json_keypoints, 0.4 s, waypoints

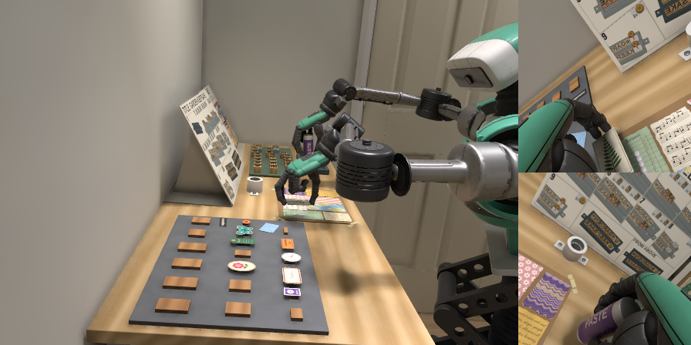R 598 -192 111, -6 -1 -100, 95 32 -6, 24, tips 15 25 124, 24 65 126, 6 64 125, -10 43 55, -22 42 51. L 534 89 54, 0 2 -100, -88 -48 -1, 58, tips 16 -9 124, 24 -82 125, 6 -82 125, -10 -40 64, -22 -39 59. Base. Camera 221 1129 440, 36 -89 -28, -92 -39 6
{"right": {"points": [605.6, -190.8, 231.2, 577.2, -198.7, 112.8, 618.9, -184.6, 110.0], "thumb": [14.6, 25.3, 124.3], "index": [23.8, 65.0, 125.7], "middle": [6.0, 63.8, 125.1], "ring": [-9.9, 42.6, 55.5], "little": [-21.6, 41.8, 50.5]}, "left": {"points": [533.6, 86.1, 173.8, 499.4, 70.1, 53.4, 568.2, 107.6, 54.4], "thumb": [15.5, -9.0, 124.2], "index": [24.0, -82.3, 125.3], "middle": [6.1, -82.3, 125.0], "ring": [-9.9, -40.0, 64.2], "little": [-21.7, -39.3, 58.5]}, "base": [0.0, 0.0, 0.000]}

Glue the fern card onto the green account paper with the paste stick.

{"right": {"points": [605.6, -192.5, 231.0, 584.2, -198.3, 112.2, 611.8, -188.9, 110.4], "thumb": [15.2, 34.3, 122.4], "index": [22.8, 58.4, 123.8], "middle": [6.0, 60.9, 124.1], "ring": [-10.0, 42.8, 55.4], "little": [-21.2, 41.9, 50.4]}, "left": {"points": [531.1, 60.6, 148.9, 497.9, 45.0, 28.4, 564.7, 81.7, 29.4], "thumb": [14.5, -10.0, 124.2], "index": [23.9, -81.2, 125.3], "middle": [6.1, -82.7, 125.0], "ring": [-9.9, -40.1, 64.9], "little": [-21.2, -39.2, 58.8]}}
